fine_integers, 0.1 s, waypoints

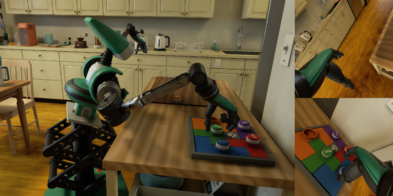R 401 -691 947, 0 0 -100, 99 -16 0, 63, tips 15 7 124, 23 86 126, 7 86 125, -10 41 63, -22 40 57. L 510 510 1057, 0 0 -100, -87 -49 0, 96, tips 15 12 123, 21 -106 124, 4 -106 125, -12 -107 122, -28 -104 102. Base. Camera -79 -1268 1284, 33 89 -32, 94 -34 2
40124,-69109,94656,-23909,-20323,4,6330,1516,739,12445,2325,8559,12586,662,8580,12528,-1034,4065,6298,-2178,3954,5670,50990,51005,105735,-27086,15909,14,9600,1512,1203,12308,2107,-10567,12423,402,-10621,12530,-1249,-10690,12154,-2809,-10439,10220,0,0,0

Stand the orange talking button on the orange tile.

41458,-61100,94705,-23672,-20511,-29,6357,1527,677,12442,2322,8591,12584,659,8617,12530,-1034,4081,6485,-2160,3961,5843,51024,51002,105751,-27090,15911,10,9600,1512,1203,12308,2107,-10567,12423,402,-10621,12530,-1249,-10690,12154,-2809,-10439,10220,-15,-16,0
